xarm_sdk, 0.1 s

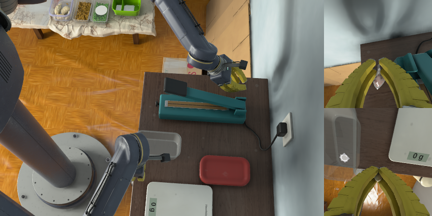R 482 -86 847, 1 0 -100, 15 -99 0, 0. L 785 296 854, 67 3 -74, 4 -100 -1, 7. Camera 635 -386 2081, -9 40 -91, 98 19 -1
right.set_servo_cartesian([481.7, -86.0, 846.8, 179.9, -0.5, 8.9])
right.set_gripper_position(0)
left.set_servo_cartesian([784.6, 296.5, 853.9, -179.6, -42.0, 2.1])
left.set_gripper_position(50)

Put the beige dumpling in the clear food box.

right.set_servo_cartesian([488.9, -74.5, 878.8, 180.0, 0.0, 17.9])
left.set_servo_cartesian([773.4, 283.6, 896.9, -177.8, -40.4, -3.1])
left.set_gripper_position(59)
